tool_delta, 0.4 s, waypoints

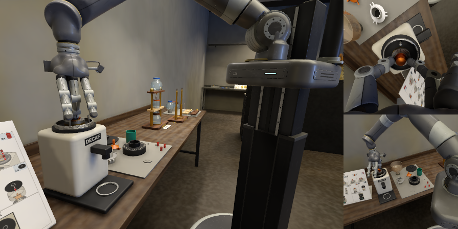R -313 119 552, 0 100 0, 61 0 -79, 33, tips 0 -29 176, 30 124 157, 0 27 178, -30 124 157. Base. Camera 388, 1 21 98, 100 -3 0

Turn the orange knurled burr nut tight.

R501500500500500411500t500501500i500500500m500500500r500500500 B500500500
